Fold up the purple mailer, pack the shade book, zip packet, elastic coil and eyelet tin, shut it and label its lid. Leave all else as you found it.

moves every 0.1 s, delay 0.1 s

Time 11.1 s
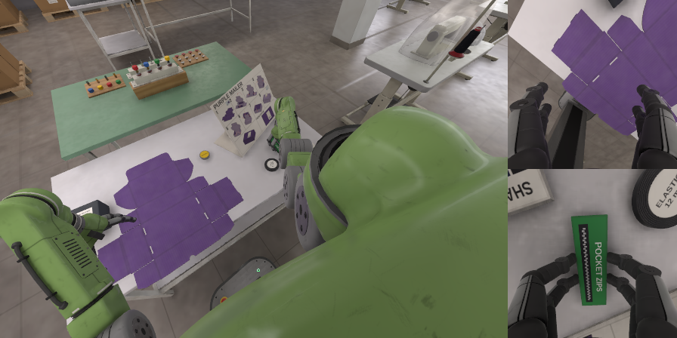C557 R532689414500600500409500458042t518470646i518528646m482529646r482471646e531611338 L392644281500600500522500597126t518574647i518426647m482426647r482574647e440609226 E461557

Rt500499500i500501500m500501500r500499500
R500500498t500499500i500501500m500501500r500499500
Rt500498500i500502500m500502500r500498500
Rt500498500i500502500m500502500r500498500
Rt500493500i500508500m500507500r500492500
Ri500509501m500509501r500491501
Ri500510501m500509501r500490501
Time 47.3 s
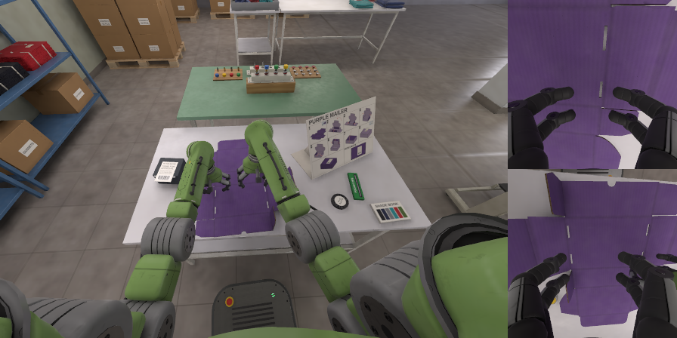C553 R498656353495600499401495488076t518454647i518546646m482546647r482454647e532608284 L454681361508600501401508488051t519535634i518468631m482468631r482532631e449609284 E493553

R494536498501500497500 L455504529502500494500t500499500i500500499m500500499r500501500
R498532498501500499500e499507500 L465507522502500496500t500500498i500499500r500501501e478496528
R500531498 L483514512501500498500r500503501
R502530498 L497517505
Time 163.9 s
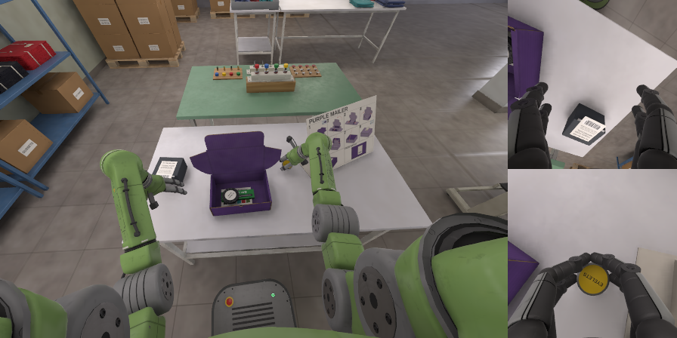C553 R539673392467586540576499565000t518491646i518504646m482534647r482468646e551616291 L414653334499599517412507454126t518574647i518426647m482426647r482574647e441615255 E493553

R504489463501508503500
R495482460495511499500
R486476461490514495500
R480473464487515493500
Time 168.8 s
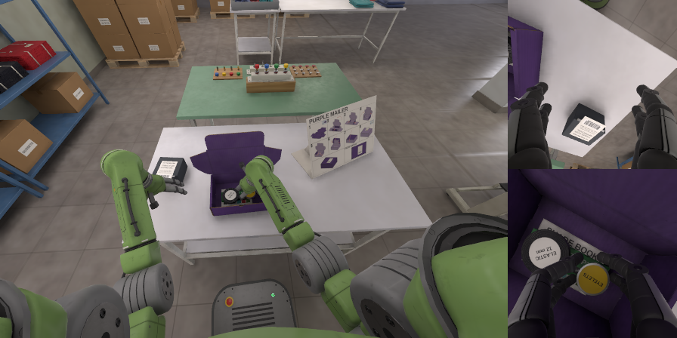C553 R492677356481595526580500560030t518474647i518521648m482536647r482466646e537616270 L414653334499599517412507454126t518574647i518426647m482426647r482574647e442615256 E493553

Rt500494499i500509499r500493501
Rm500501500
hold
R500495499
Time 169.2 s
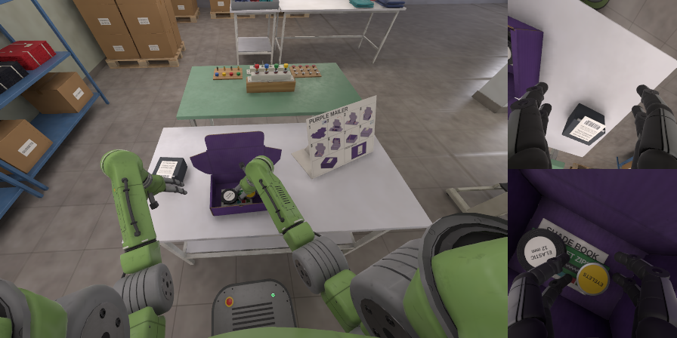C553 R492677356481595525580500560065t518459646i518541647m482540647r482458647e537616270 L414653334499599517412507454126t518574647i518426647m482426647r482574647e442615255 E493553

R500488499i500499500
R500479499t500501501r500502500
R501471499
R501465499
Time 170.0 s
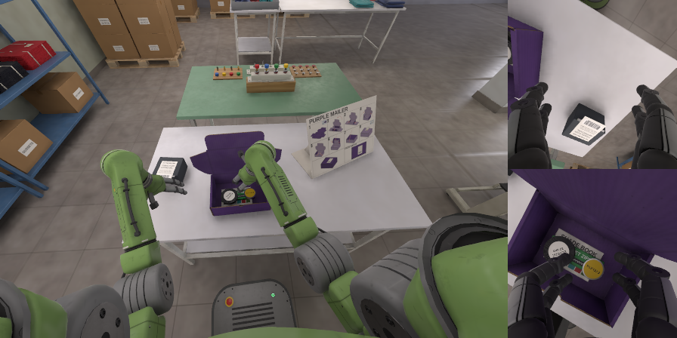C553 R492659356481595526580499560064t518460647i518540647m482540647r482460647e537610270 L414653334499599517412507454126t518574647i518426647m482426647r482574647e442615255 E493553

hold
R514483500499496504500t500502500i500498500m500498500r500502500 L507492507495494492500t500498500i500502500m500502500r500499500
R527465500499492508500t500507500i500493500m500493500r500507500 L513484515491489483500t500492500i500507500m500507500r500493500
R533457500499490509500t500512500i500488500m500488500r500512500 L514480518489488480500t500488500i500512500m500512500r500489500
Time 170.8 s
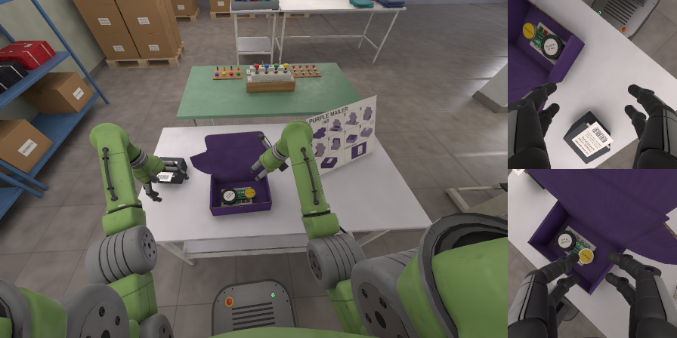C553 R508638356463591520569512572036t518475647i518527647m482527647r482473647e543606271 L422644343531595501430524433104t518560647i518440647m482440647r482560647e433596273 E493553

R533458500499490509500t500502499m500498499r500502499 L514482516489487480500t500495500i500511500m500511500r500490500
R533459502500488510500t500507498i500493498m500493498r500508498 L514482515489488480500t500493500i500511500m500511500r500490500
R530462505502487513500t500501500i500497500m500498500r500502500e519492530 L515482515489488480500t500492500i500511500m500511500r500490500
R520473510505486517500e519499528 L515482516489487480500t500492500i500511500m500511500r500489500e485503521
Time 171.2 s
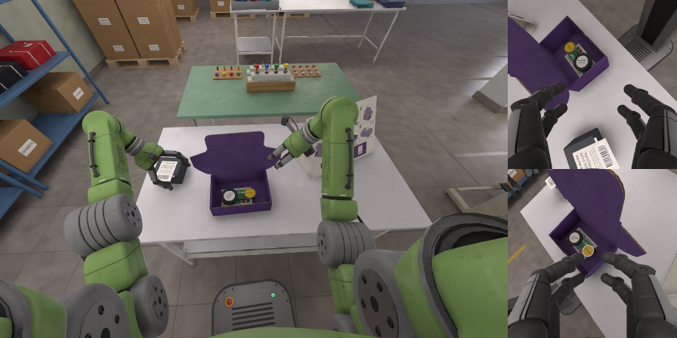C553 R521620356448584513555521581023t518481646i518521646m482520646r482480646e549601279 L429636350558581494452528417084t518553647i518454647m482454647r482548647e426587284 E493553

R510485516508485520500 L515482516489487480500t500492500i500512500m500512500r500489500
R501496518510484522500t500499500r500499500 L515484515489487479500t500491500i500512500m500512500r500488500
R496499519512485522500 L515482516490487479500t500491500i500512500m500512500r500488500
R493505519512486522500 L515483515489487480500t500489500i500513500m500513500r500487500
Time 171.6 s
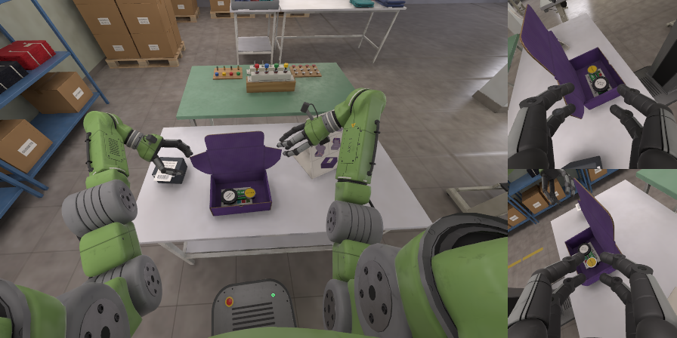C553 R525612362424565507528523593022t518481647i518519647m482519647r482481647e556602289 L436627357581559495477524406059t518543647i518467647m482467647r482535647e420586292 E493553

R491506520512487523500 L515483514489487480500t500488499i500506499m500506499r500487499
R490508520512487523500 L517484514490488481500t500488499i500506499m500506499r500493499
R488508519512488522500 L519486513491489482500t500488500i500504500m500504500r500495500
R481508515510490518500 L523490511493491485500t500498500i500506499m500506499r500494499
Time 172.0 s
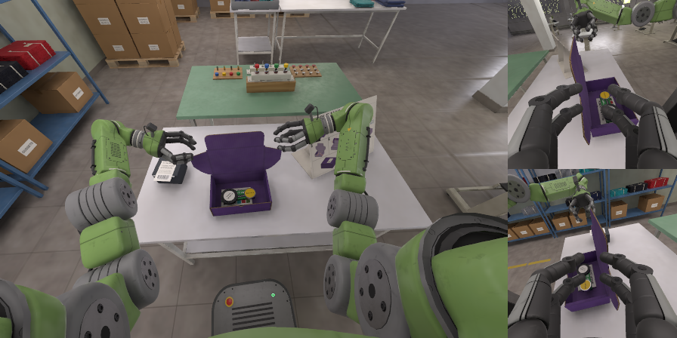C553 R521614372405532495499510600022t518481647i518519647m482519647r482481647e561606302 L444619365595530505502509400032t518527646i518478646m482479646r482521647e420590294 E493553

R474508510508493513500 L527495509495493489500t500488496i500522492m500522492r500478492
R469507502504496507500 L529500505497496494500t500497500i500501500m500501500r500499500
R469506497 L527502502t500491498i500509497m500509497r500492497
R481503496501501500500 L517502499t500502502i500488504m500489504r500512504
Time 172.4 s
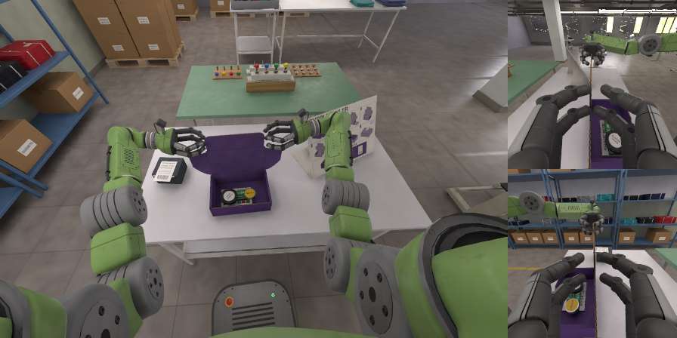C553 R511617375402517488488500599022t518481647i518519647m482519647r482481647e558607306 L454617369598518511511501401010t518517644i518492643m482492643r482508643e424594292 E493553

R494501497 Li500492502r500508502
Lt500503502
hold
hold
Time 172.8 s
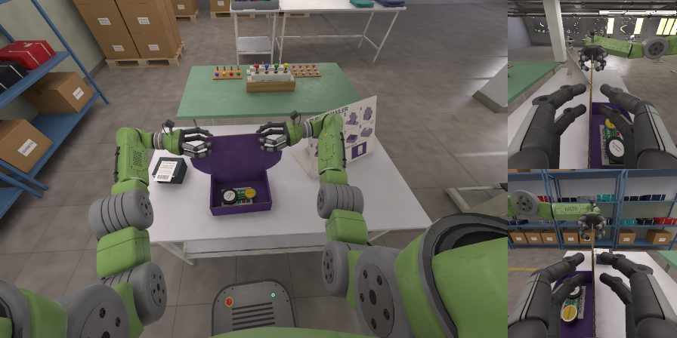C553 R506618375402517489489499599022t518481647i518519647m482519647r482481647e555609306 L458618370598517511511501401021t518519646i518482646m482482646r482518646e426596292 E493553

R500499499
R499498498
L499499498
hold
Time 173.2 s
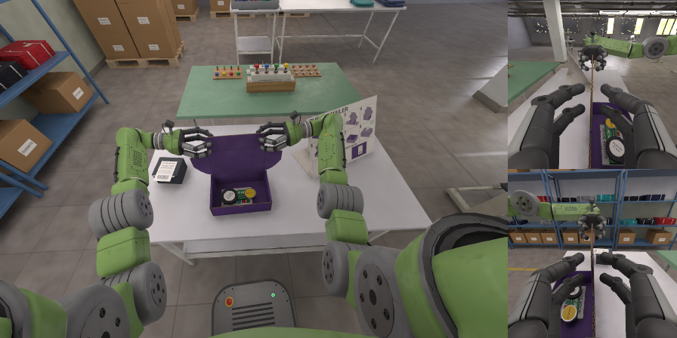C553 R506618375402517489489499599022t518481647i518519647m482519647r482481647e555609305 L458618370598517511511501401022t518519647i518481646m482481647r482519646e426596291 E493553

hold
hold
Rt500505500i500495500m500495500r500505500 Lt500494500i500504500m500505500r500496500
hold
Rt500505500i500495500m500495500r500505500 Lt500494500m500505500r500496500
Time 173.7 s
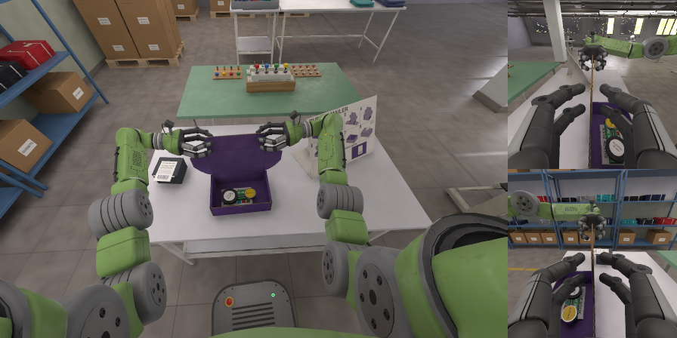C553 R506618375402517489489499599017t518484647i518517647m482517647r482483647e555609305 L458618370598517511511501401018t518516647i518483646m482483647r482517646e426595291 E493553

Rt500505500i500494500m500495500r500505500 Lt500494500i500504500m500506500r500496500
Rt500505500i500495500m500495500r500505500 Lt500495500i500504500m500505500r500496500
Rt500505500i500494500m500495500r500505500 Lt500494500i500504501m500506500r500496501
Rt500505500i500494500m500495500r500505500 Lt500494499i500504500m500506499r500495500
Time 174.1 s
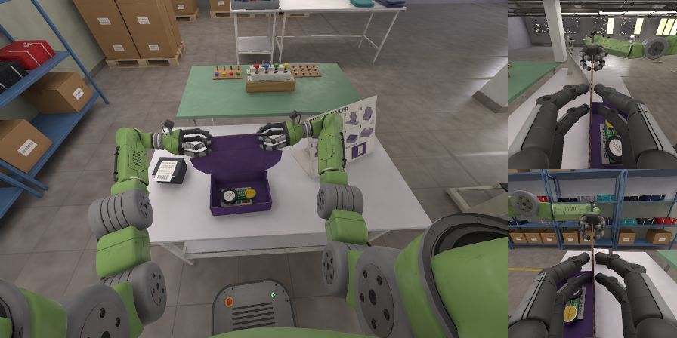C553 R506618375402517489489499599005t518490647i518511647m482511647r482489647e555609305 L458618370598517511511501401006t518509647i518487646m482489647r482513646e426595292 E493553

Rt500505500i500494500m500495500r500505500 Lt500496500i500505500m500503500r500495500
R500499496503500501500t500501499i500497499m500498499r500502499 L501500496503500501500t500500499i500505500m500501500r500494500
R501500492508500501500t500512493i500480489m500481490r500518490 L501500491508500501500i500502500m500500499r500495500
R501500486515500502500t500524485i500465476m500467478r500533478 L502501485515500502500t500487493i500517491m500519490r500484491
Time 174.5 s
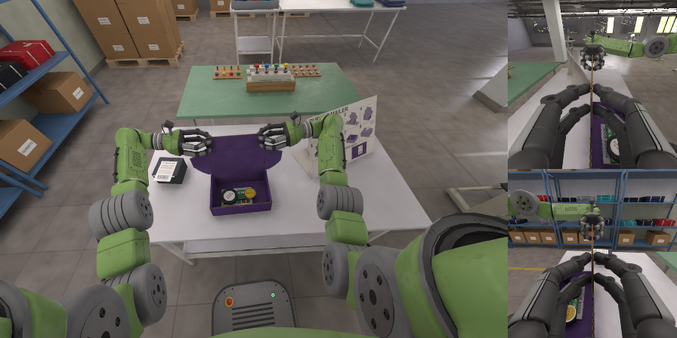C553 R506618374402517490489496599000t518492647i518508648m482508647r482492647e555609304 L458618369598518512511504401001t518507647i518491647m482491647r482508647e426596291 E493553

R502502480522500502500t500531479i500458466m500459468r500542467 L503502480522500502500t500475486i500532479m500535478r500469479
R503504476527500503500r500541468 L503504476528500503500t500468479i500542467m500544467r500459466
R504507473532499504500t500529480 L502507473533501504500m500542468
R505510472537499504500m500462470 L502510472536501504500t500471480
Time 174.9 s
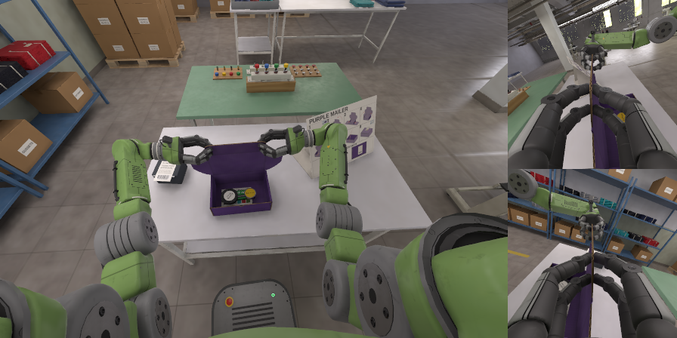C553 R506619366401516496490462592000t518495645i518507646m482505645r482493646e555617295 L459619361597516518511539409000t518504645i518492646m482494646r482506646e429603280 E493553

R504513472539500504500t500528481i500458466 L502513472538501504500
R504516473540500505500 L502516472539500504500r500460468
R504519475540499505500 L502518474540500504500
R504520477539499504500 L502520477540501505500
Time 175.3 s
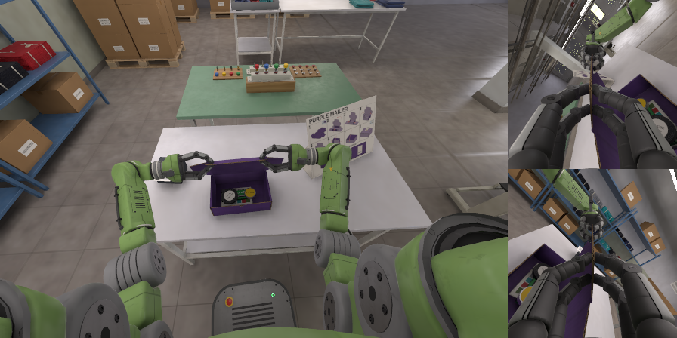C553 R508624355400509504494417556000t519495645i518507646m482505645r482493646e553627280 L460625350596510526507583444000t518504645i518492646m482494646r482506646e434614266 E493553

R504521480538499504500 L501521480538501505500
R503519486539500504500 L501519485538500504500
R502515492539500505500 L500515491538500504500
R501512497537500504500 L499511496536500504500
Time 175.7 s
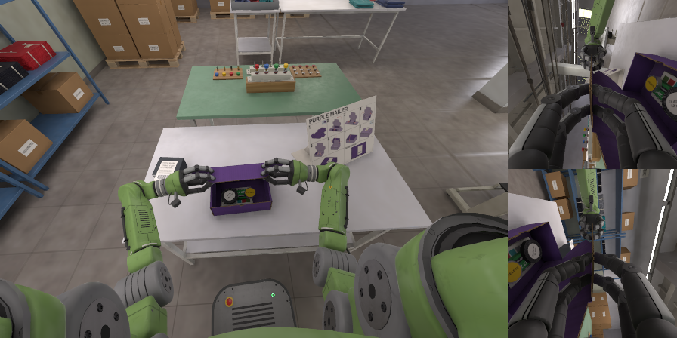C553 R509633348400499506501400496000t519495645i518507646m482505645r482493646e551635269 L461633342596499528500600505000t518504645i518492646m482494646r482506646e438624257 E493553

R501510500533500503500 L499510500532500504500
R501510502529500503500 L499510501529500504500
R501510503527500503500 L499510501527500503500
R501509503526500503500 L499509502525500503500
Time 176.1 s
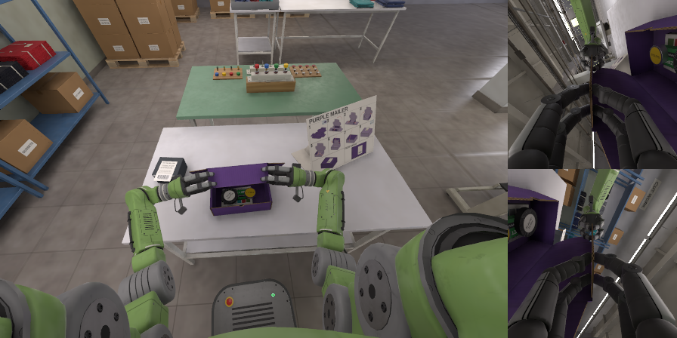C553 R509637348400492504505410458000t519495645i518507646m482505645r482493646e552636270 L461637342596492527495590544000t518504645i518492646m482494646r482506646e437627258 E493553

R501508504525500503500 L499508504524500503500
R501507504523500502500 L499507504522500503500
R501505504519501502500 L499506503519500502500
R501503503514501502500 L499504502513500502500
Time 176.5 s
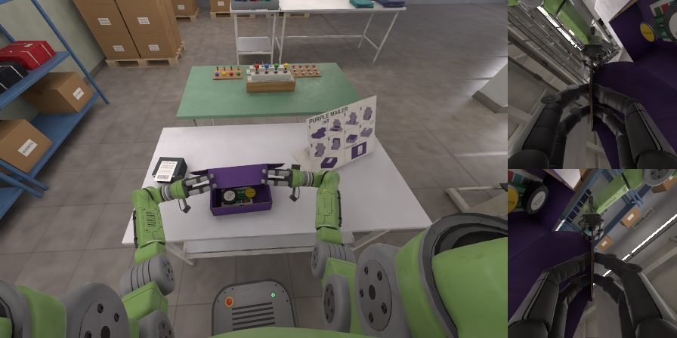C553 R508640349401488500509430429000t519495645i518507646m482505645r482493646e552637274 L461640344596487523492570571000t518504645i518492646m482494646r482506646e435629263 E493553

L499502500506500501500
R501499500 L499500499
hold
hold
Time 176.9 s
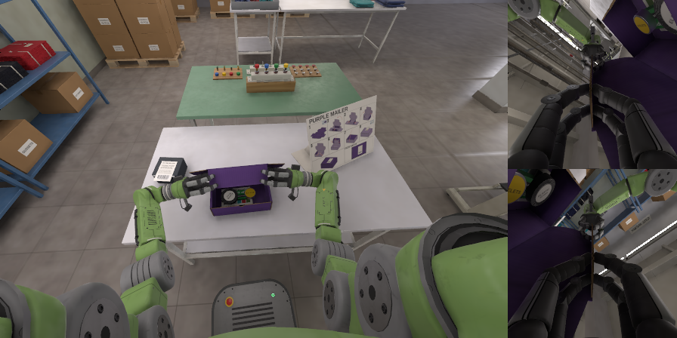C553 R508641350401486500509436424000t519495645i518507646m482505645r482493646e553637276 L461641345597486522491563577000t518504645i518492646m482494646r482506646e434629265 E493553

R501493501484500498500 L499494500483500498500
R501487503467500496500t500522487i500466477m500470480r500533478 L499488502466500496500t500477486i500534478m500533479r500468478
R501482505461500495500t500508496i500487494m500489495r500513494 L499483504460500496500t500492496i500513494m500512494r500488494
R501480507461500496500t500499500i500501500m500501500r500499500 L498480506460500496500t500501500i500499500m500500501r500501500
